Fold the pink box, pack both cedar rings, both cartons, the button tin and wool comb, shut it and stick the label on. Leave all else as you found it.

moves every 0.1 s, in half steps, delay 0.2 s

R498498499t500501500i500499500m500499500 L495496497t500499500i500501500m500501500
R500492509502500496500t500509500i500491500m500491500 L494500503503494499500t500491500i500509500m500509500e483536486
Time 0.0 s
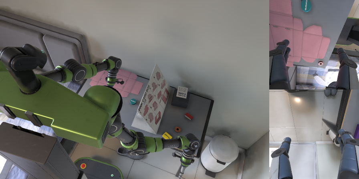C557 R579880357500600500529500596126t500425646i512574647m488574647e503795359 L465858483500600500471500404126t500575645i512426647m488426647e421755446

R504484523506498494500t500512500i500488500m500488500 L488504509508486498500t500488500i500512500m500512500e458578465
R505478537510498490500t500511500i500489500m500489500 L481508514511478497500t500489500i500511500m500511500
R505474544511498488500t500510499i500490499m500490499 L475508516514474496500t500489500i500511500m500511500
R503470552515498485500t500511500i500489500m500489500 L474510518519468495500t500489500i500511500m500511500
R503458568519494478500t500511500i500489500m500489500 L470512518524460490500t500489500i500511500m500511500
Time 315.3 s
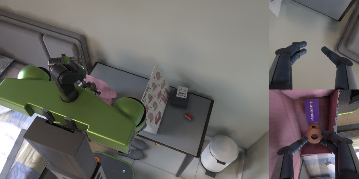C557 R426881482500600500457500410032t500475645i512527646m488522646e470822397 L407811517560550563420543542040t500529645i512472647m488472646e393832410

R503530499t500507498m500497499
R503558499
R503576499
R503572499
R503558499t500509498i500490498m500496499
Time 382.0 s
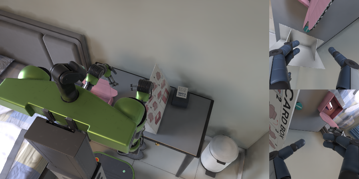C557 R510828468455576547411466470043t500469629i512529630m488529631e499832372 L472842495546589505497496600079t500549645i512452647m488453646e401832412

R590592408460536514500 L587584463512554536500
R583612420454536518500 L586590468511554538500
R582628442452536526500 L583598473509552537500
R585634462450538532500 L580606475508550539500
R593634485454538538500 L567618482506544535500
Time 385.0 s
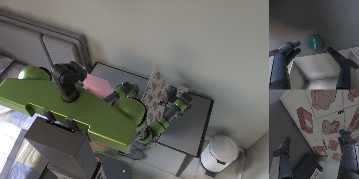C557 R560874450439574530446434552126t500424646i512574647m488574647e520827383 L501893486500600500560500580072t500545645i512456647m488456646e421826421

L498540499t500495500i500505500m500505500
L496528498t500495500i500505500m500505500
L498514499t500495500i500505500m500505500
Lt500495500i500505500m500505500
Lt500495500i500505500m500505500
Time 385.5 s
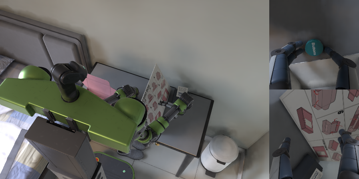C557 R560874450439574530446434552126t500424646i512574647m488574647e520827383 L502901486500600500560500580058t500538645i512462647m488463646e422826422

Lt500495500i500505500m500505500
Lt500495500i500505500m500505500
Lt500495500i500505500m500505500
L498498499t500501500i500506500m500500501
L498496499t500498500i500502500m500502500
L498494499t500492498i500505499m500505499
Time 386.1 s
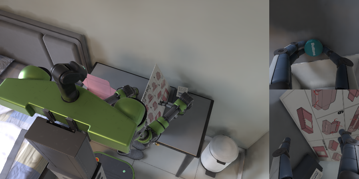C557 R560874450439574530446434552126t500424646i512574647m488574647e520827383 L502902486500600500560500580045t500531646i512469647m488469647e423826422

L498490499t500487497i500507498m500509498
L496482498t500487497i500509498m500509498
L496466498t500487497i500510498m500510498
L496450498
L498434499t500488497
L498430499
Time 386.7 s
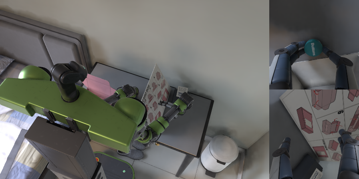C557 R560874450439574530446434552126t500424646i512574647m488574647e520827383 L502900486500600500560500580042t500529645i512470647m488470647e422826422

L498446499
hold
hold
hold
L498496499
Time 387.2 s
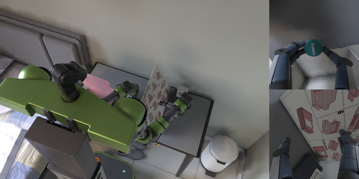C557 R560874450439574530446434552126t500424646i512574647m488574647e520827383 L502888486500600500560500580042t500529645i512470647m488470647e421827421

hold
L487476491505500491500
L469438474514500478500
L451398468521498466500
L443368475524496461500
L430372473518494464500
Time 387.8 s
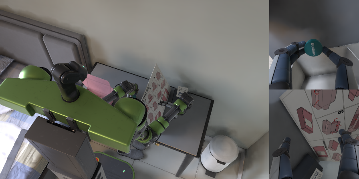C557 R560874450439573530446434552126t500424646i512574647m488574647e520827383 L501885485504600502560496580042t500529645i512470647m488470647e417828418

L415404455507494474500
L400448429495494488500
L393488409487496499500
L388506397480498507500
L383508394478500511500
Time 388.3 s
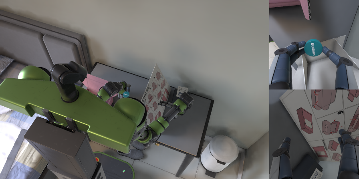C557 R560874450439573530446434552126t500424646i512574647m488574647e520827383 L487864477525596513554475580042t500529645i512470647m488470647e397833404

L385482414482496508500
L397442447489492503500
L415404492502486496500
L432382533512480491500
L438378562519476490500
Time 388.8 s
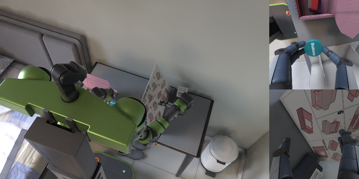C557 R559874450439574530446434552126t500424646i512574647m488574647e520827383 L465862459521598502553487584042t500529645i512470647m488470647e379831390

L437384582522472489500
L423404590521468495500
L405432594518462501500
L391468590511458509500
L379508582504458514500
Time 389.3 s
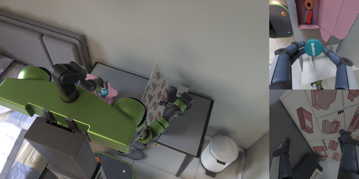C557 R560874450439574530446434552126t500424646i512574647m488574647e520827383 L453841469526595515539476589042t500529645i512470647m488470647e381831387

L376546567495458518500
L380578552487462520500
L391604536479466521500
L410624523473472519500
L434640512471480516500
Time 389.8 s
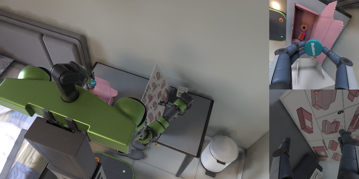C557 R560874450439574530446434552126t500424646i512574647m488574647e520827383 L429841487512596523514475596042t500529645i512470647m488470647e387831387

L463650505469486510500
L485648498474492506500
L497638496480496503500
L500608496
L499566497
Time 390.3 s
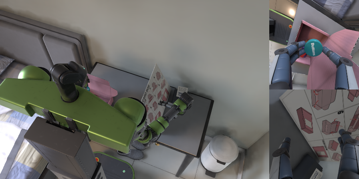C557 R560874450440574530446434552126t500424646i512574647m488574647e520827383 L416868490501600505501495600042t500529645i512470647m488470647e389832389

Li500511497
hold
hold
hold
L498534499500502500500
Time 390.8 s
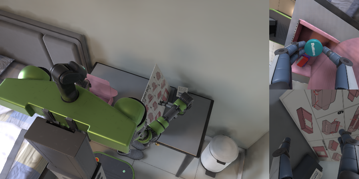C557 R559874450439574530446434552126t500424646i512574647m488574647e520827383 L416882489500600500501500600042t500529645i512470647m488470647e390832389

L498566499
L496588498
L498584499
L498570499
L498554499
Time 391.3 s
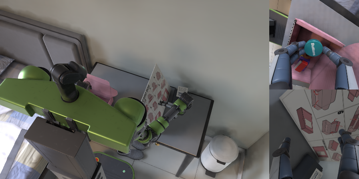C557 R560874450439574530446434552126t500424646i512574647m488574647e520827383 L416890489500600500502500600042t500529645i512470646m488470647e390832389

L499534497
hold
L499506497
hold
hold
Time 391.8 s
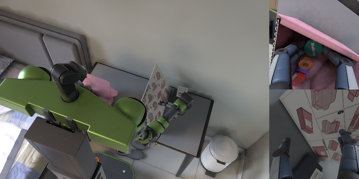C557 R560874450439574530446434552126t500424646i512574647m488574647e520827383 L416900489500600500502500600042t500529645i512470646m488470647e390832390

hold
Lt500494499i500505499m500505499
Lt500499500i500501500m500501500
Lt500502500i500499500m500498500
Lt500503500i500497500m500497500
Lt500503500i500496500m500496500
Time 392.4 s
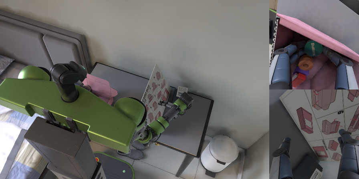C557 R560874450439574530446434552126t500424646i512574647m488574647e520827383 L416901489500600500502500600043t500530645i512469647m488470647e390832390

Lt500503500
Lt500503500m500497500
hold
Lm500499500
Lt500501500
L498490499
L498472499
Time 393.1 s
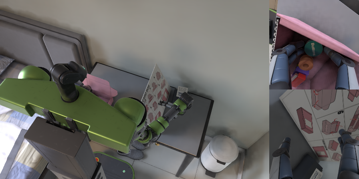C557 R560874450439574530446434552126t500424646i512574647m488574647e520827383 L416901489500600500502500600053t500535645i512465647m488465647e390832390

L498450499
L498428499
L498410499
L498398499
L498410499
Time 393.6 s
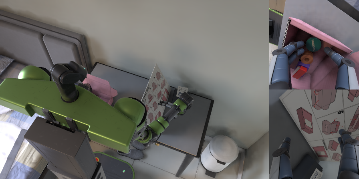C557 R560874450439574530446434552126t500424646i512574647m488574647e520827383 L416895489500600500502500600054t500536645i512465647m488465647e389832389

L499440497
hold
hold
hold
hold
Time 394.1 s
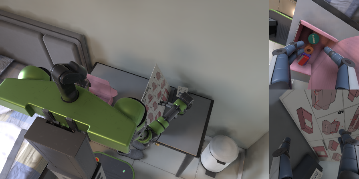C557 R560874450439574530446434552126t500424646i512574647m488574647e520827383 L416880489500600500502500600054t500536645i512465647m488465647e390832389

R502492505502508496500 L478470474499494497500
R508488511505516491500 L458446445497488496500
R510482515509520489500 L445450406490484492500
R510480515510522485500 L443472388483484493500
R510480515512522486500 L444488419479480493500
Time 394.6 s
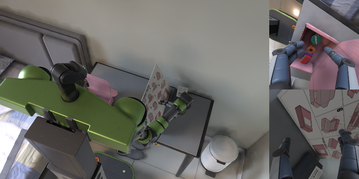C557 R560873451443575534447435554126t500424646i512574647m488574647e520827383 L413875484502600500498500600054t500536645i512465647m488465647e389831386

R511480513512520486500 L445488476481478494500
R513482514512520486500 L448472544491476495500
R514480517513520484500 L449456593504476497500
R514476517515520485500 L449442621513478498500
R513474514515520485500 L449436630515482497500
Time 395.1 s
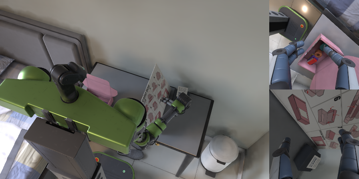C557 R563870454456576547448435556126t500424646i512574647m488574647e517829380 L402870476508599490484511598054t500536645i512465647m488465647e390830379

R514468512516520488500 L450432632516484495500
R514468512516520488500 L456432633516488495500
R515466515514522492500 L469430636515490494500
R516466516513522493500 L484426637514494492500
R517464519512524495500 L504420633511500488500
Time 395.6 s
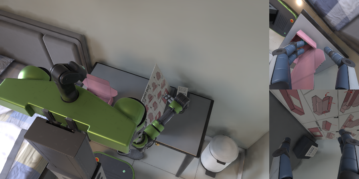C557 R567864458471574560450434557126t500424646i512574647m488574647e513830377 L393858503511599501473502596054t500536645i512465647m488465647e393833402

R517464519508526498500 L526416626510506485500
R518464521506526501500 L548412616509510484500
R518466521502526505500 L567412606508514482500
R520468522501526507500 L586416597502518480500
R520470522500526509500 L601426590494522478500
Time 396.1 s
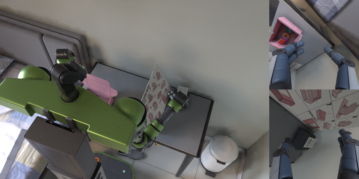C557 R570857462483571569459432560126t500424646i512574647m488574647e512830377 L396842529520598507474498597054t500536645i512465647m488465647e392829429

R521470523500526509500 L618452576477526480500
R522468526500526509500 L628480562461530483500
R523466524501526507500 L640508541449532488500
R522466522503524504500 L639520522448530492500
R516474513502518501500 L604518507459522496500
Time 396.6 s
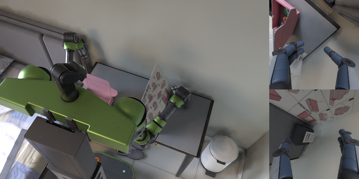C557 R575851467492570571475430567126t500424646i512574647m488574647e517828381 L418832546532594490491513599054t500536645i512465647m488465647e396817453

hold
hold
L503498495
hold
hold
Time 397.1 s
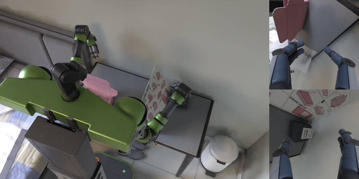C557 R578848470498570572482429568126t500425646i512574647m488574647e519827384 L434835547532588466503535594054t500536645i512465647m488465647e403805467

hold
hold
R500500500 L500500500
hold
hold
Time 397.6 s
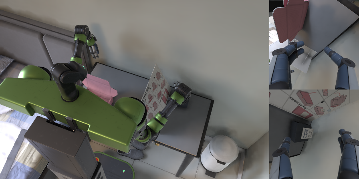C557 R578848470498570572482429568126t500425646i512574647m488574647e519827384 L435835547532588466503535594054t500536645i512465647m488465647e403805467

R498498499
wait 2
B497502500
B488507499
B475514499
B463520498
B454525498
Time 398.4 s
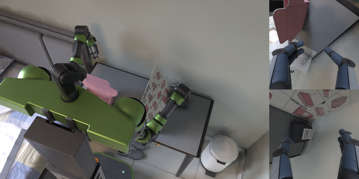C557 R577848469498570571482429569126t500425646i512574647m488574647e517827383 L434835546532588466503535594054t500536645i512465647m488465647e402805466

B448529497
B446530497
B449528497
B456524498
B466519498
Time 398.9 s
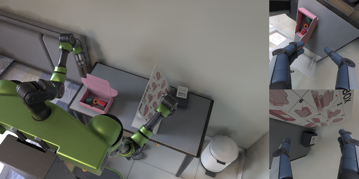C557 R553847447499570572482429568126t500425646i512574647m488574647e496827364 L411834526532588466504534594054t500536645i512465647m488465647e382805449

B478512499
B490505500
hold
hold
hold
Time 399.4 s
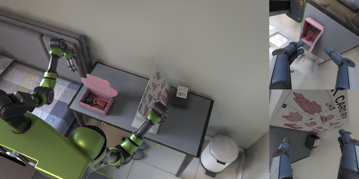C557 R542847438500570572482429569126t500425646i512574647m488574647e483827353 L400835517532588466505534594054t500536645i512465647m488465647e368804438

hold
hold
hold
hold
hold
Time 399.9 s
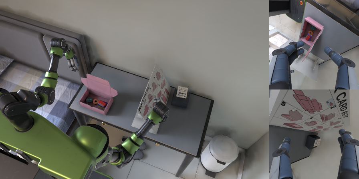C557 R543847438499570572483429569126t500425646i512574647m488574647e483827353 L401835517532588466505534594054t500536645i512465647m488465647e369805438

hold
hold
hold
hold
hold
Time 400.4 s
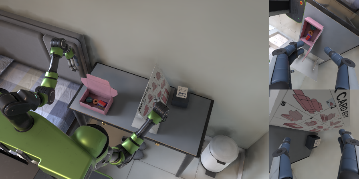C557 R543848438499570572483429569126t500425646i512574647m488574647e483827353 L401835517532588466505535594054t500536645i512465647m488465647e368805438

R464474478512504502500t500509500i500492500m500491500 L498506499t500498500i500502500m500502500
R433448461525506505500t500512500i500488500m500488500 L500514500t500494499i500505499m500505499
R408412456535508508500i500489499m500489499 L499518497t500498500i500502500m500502500
R401390464541506509500t500510499i500490499m500490499 L497520496
R391400465539506517500t500510500i500489500m500489500 L499520497503500499500
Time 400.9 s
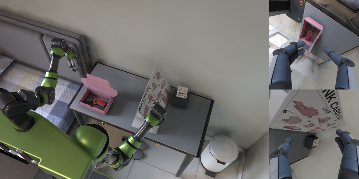C557 R539845436500566575484426565117t500432646i512566647m488566647e479829349 L401836517532588466505535594050t500534645i512467647m488467647e368805438

R379432458532506525500t500511500i500488500m500488500 L501522498t500502500i500499500
R369482448521506537500t500511500i500487500m500487500 L501524498t500501500
R365524442511506547500t500511500i500488500m500488500 L501522498
R366548449505506557500t500511500i500488500m500488500 L499522497
R372554463503506565500t500511500i500488500m500488500 L499522497
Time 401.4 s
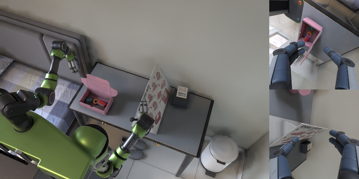C557 R517829428498547588498412547084t500448646i512549647m488549646e465832336 L401840517532589466505534594050t500534645i512467647m488467647e368806436

R385536494502504572500t500511500i500488500m500488500 L499522497
R400512525504502575500t500512500i500489500m500490500 L499522497
R420478558506498576500t500505500i500495500m500495500 L501522498
R437452584509496576500t500506500i500496500m500496500 L501522498
R456428604505494574500t500504499 L501522498
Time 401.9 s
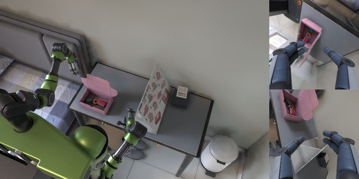C557 R492836423483540590537418544050t500465646i512532647m488532647e453832323 L401845517532589466505534594050t500534645i512467647m488467647e368807435

R471418619500492571500t500509498i500494499m500494499 L501522498
R490424634490494563500t500503499i500498500m500498500 L501522498
R506442647480496553500t500499500i500501500m500501500 L501522498
R514480652467500539500t500497501 L499522497
R511516650458502522500 L499522497
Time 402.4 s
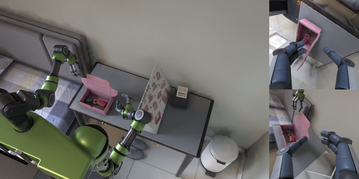C557 R482823446463526589573448545035t500473645i512526646m488526646e466832338 L401850517532589466505534594050t500534645i512467647m488467647e368808435

R479550633454496509500 L498522499
R441568611456488501500 L499520497
R404572587464478499500 L497520496
R387568568471474498500 L497522496
R396560559479474497500 L497522496
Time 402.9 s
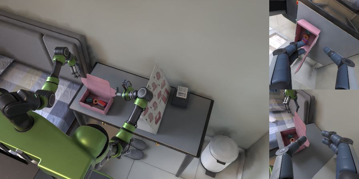C557 R481827471457542580577471557040t500471646i512528646m488528646e479824364 L401855517532589466505534594050t500534645i512467647m488467647e368808434

R418552553485478498500 L500520496
R452536537489484499500 L500514496
R476518519
hold
R498498499500500500500
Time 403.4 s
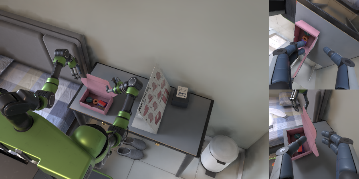C557 R462840484445554564566481573040t500471646i512528646m488528646e477817379 L401859517532589466505534594050t500534645i512467647m488467647e368809433

R499498497
hold
hold
hold
L501496498
hold
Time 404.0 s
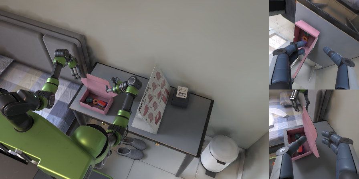C557 R461841485445554563565481573040t500471646i512528646m488528646e477817380 L401860517532589467505534594050t500534645i512467647m488467647e368809433

hold
R489510512t500505500i500495500m500495500
R478522527
R470532538t500505500
R469534540497500501500t500505500i500495500m500495500
R477524529t500505500i500495500m500496500
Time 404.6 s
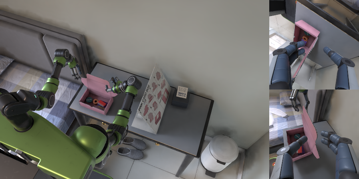C557 R460842486444554563565481573034t500474646i512525646m488525646e476816382 L401859517532589467505534594050t500534645i512467647m488467647e368809433

R487514516t500505500m500496500
Rt500505500i500495500m500496500 L500498496
Rt500505500i500495500m500496500
Rt500505500m500496500
Rt500505500i500495500m500496500
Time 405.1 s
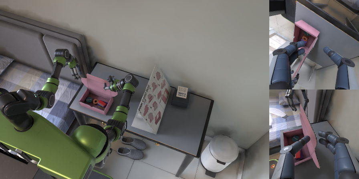C557 R456847492444555562565483574022t500480646i512519646m488520646e475812387 L401859517532589466505534594050t500534645i512467647m488467647e368809433

Rt500505500i500495500m500496500
R500498496503500499500t500505500i500495500m500496500
R499498493512496495500t500505500i500495500m500495500
R498500487522494489500t500505500i500495500m500495500
R495502481537490482500t500505500i500495500m500495500
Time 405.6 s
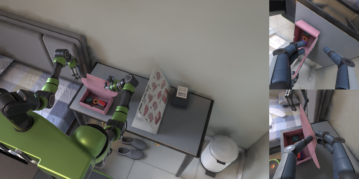C557 R456847492444555562565482574007t500489646i512512647m488514646e475812387 L401859517532589466505534594050t500534645i512467647m488467647e368809433

R492504477549486477500t500500499i500500499m500495500
R489508474558482470500m500495500
R489512474560478467500t500512494i500489495m500494497
R491514475558478461500t500522489i500480492m500488494
R493518476555478458500t500528484i500473487m500483490
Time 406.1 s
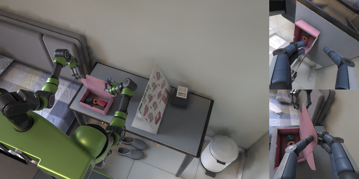C557 R455847490445546570558461571002t500491646i512512648m488508647e473818379 L401859517532589466505534594050t500534645i512467647m488467647e368809433

R494520478555482458500t500525485i500471486
R494524478558486457500t500524486
R495530481560490458500t500523486i500470485
R495534484560492458500
R498536487560496458500
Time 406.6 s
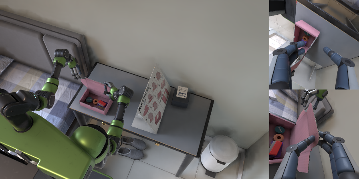C557 R453849486445529578531420552000t500495644i512514648m488506646e469825367 L401859517532589467505534594050t500534645i512467647m488467647e368809433

R499536490562498459500
R499534493562500461500
R500534496562502461500t500523487i500473487m500482490
R501532498560504458500
R503532499556506453500
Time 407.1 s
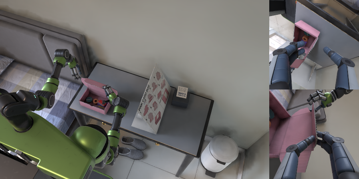C557 R452855484447509584505401513000t500495644i512511647m488507646e465829354 L401859517532589467505534594050t500534645i512467647m488467647e368809433

R504532502553510449500
R505530507547514448500
R505528507540520449500
R505524507529524452500
R503518506521526457500t500524485i500476488m500483491
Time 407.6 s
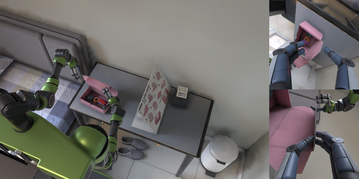C557 R452860484449491586474407475000t500494645i512510647m488506645e463831348 L401859517532589467505534594050t500534645i512467647m488467647e368809433

R503512506517526466500
R502510505513522473500
R501506503510514482500
R500504500
R500502500502504496500
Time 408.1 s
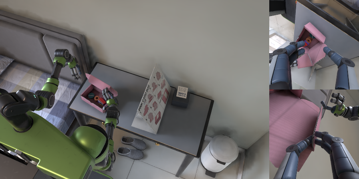C557 R453863486461490591445423468000t500494645i512509646m488506645e461831347 L401859517532589467505534594050t500534645i512467647m488467647e368809433

hold
hold
hold
hold
Rt500526484m500484492
